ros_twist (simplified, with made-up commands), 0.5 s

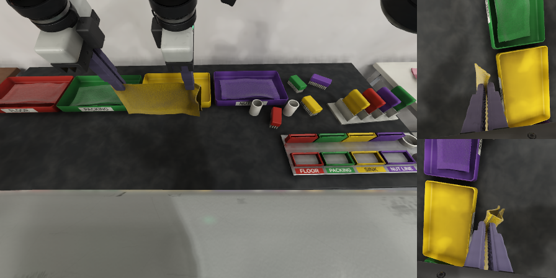R 467 52 199, 25 0 -97, -97 -2 -25, 6. L 462 242 201, 25 0 -97, 97 2 25, 5. Base. Head 0 60. Camera 137 0 465, 50 0 -87, 0 -100 0

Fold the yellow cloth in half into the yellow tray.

right_twist: {linear: {x: 0.154, y: -0.003, z: -0.002}, angular: {x: 0.01, y: -0.29, z: 0.00}}
right_gripper: {position: 0.007}
left_twist: {linear: {x: 0.153, y: -0.003, z: -0.003}, angular: {x: 0.02, y: -0.31, z: 0.00}}
left_gripper: {position: 0.004}
cmd_vel: {linear: {x: 0.000, y: 0.000}, angular: {z: 0.000}}
head: {pan: 0.00, tilt: 0.00}
